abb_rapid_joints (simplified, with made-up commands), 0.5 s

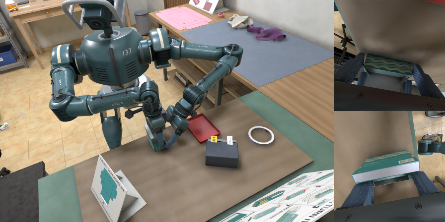R joints 89 -6 -83 77 88 -97 -19, 414 114 53, 0 0 -100, -98 -20 0, 75. L joints 81 67 -89 121 103 -48 -32, 408 139 28, 15 -65 -75, 98 21 1, 92. Torso joints 256. Base. Camera 1005 97 693, -74 9 -66, 20 98 -9
T_ROB_R: MoveAbsJ [89.1,-5.7,-83.4,77.1,87.8,-96.5,-18.9], v10, fine, tool0;
T_ROB_R: g_MoveTo 75.0;
T_ROB_L: MoveAbsJ [80.6,66.8,-88.8,121.2,103.3,-47.9,-32.0], v10, fine, tool0;
T_ROB_L: g_MoveTo 91.7;
Set_torso [256.2];
Set_base [0.0,0.0,0.0];

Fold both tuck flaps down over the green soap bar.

T_ROB_L: MoveAbsJ [80.4,68.1,-88.4,121.4,104.2,-48.4,-33.3], v20, fine, tool0;
Set_base [-0.2,0.1,0.0];
